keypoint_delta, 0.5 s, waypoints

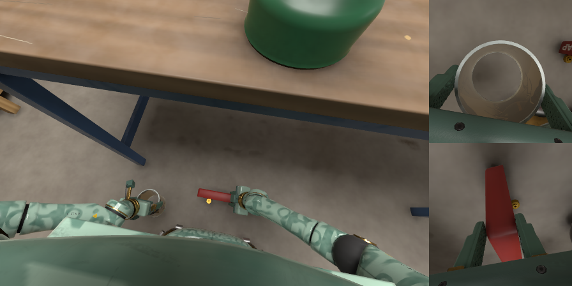R 83 828 39, -34 94 10, -17 5 -98, 39. L -289 766 23, 10 98 19, 98 -7 -18, 103. Base. Head 10 69. Camera 1008, 0 93 36, 100 0 0

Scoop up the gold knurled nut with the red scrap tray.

R463500512497500487501499513 L500499500490501502510500498 B496464500 E500499
